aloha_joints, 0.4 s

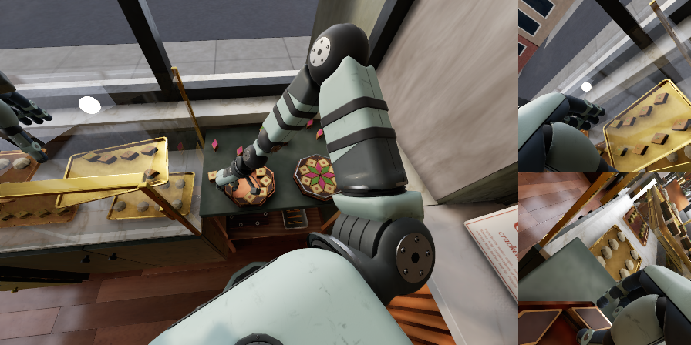R joints 123 19 16 120 -13 9 -74, 427 -88 22, 2 1 -100, 46 89 2, 17, tips 13 18 105, 13 60 106, 5 36 62, -8 34 55. L joints 163 30 54 105 66 -26 -19, 471 167 393, 0 0 -100, -100 0 0, 81, tips 13 10 103, 18 -89 104, 3 -89 105, -11 -90 102. Torso joints 837. Base. Head -30 58. Camera 114 -34 616, 46 -26 -85, -50 -87 0
[2.849, 0.517, 0.940, 1.830, 1.156, -0.449, -0.338, 1.00, 0.013, 0.010, 0.103, 0.018, -0.089, 0.104, 0.003, -0.089, 0.105, -0.011, -0.090, 0.102, 2.139, 0.340, 0.272, 2.095, -0.220, 0.162, -1.298, 0.22, 0.013, 0.018, 0.105, 0.013, 0.060, 0.106, 0.005, 0.036, 0.062, -0.008, 0.034, 0.055, 0.837, 0.000, 0.000, 0.000, -0.522, 1.014]

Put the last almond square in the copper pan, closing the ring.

[2.848, 0.517, 0.939, 1.829, 1.155, -0.449, -0.339, 1.00, 0.013, 0.010, 0.103, 0.018, -0.089, 0.104, 0.003, -0.089, 0.105, -0.011, -0.090, 0.102, 2.181, 0.328, 0.284, 2.059, -0.206, 0.088, -1.265, 0.27, 0.013, 0.014, 0.105, 0.013, 0.064, 0.106, 0.005, 0.037, 0.062, -0.008, 0.034, 0.055, 0.837, 0.000, 0.000, 0.000, -0.522, 1.013]
